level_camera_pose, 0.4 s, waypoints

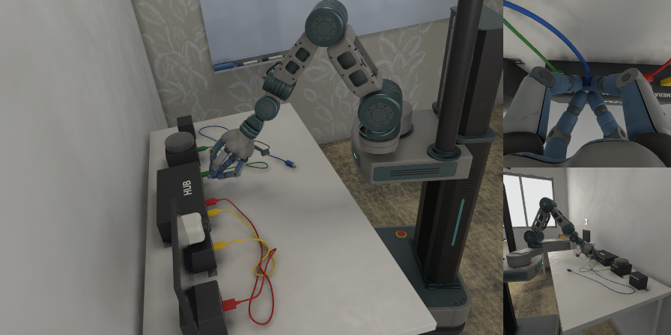R -204 700 1000, -70 70 -13, -33 -47 -82, 14, tips 0 -20 155, 18 0 155, 0 12 158, -12 0 158. Base. Camera 778, -8 57 82, 99 13 0
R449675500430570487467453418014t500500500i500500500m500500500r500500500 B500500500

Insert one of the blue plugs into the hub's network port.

R446680499430571489468455416000t500533478i452500453m500499500
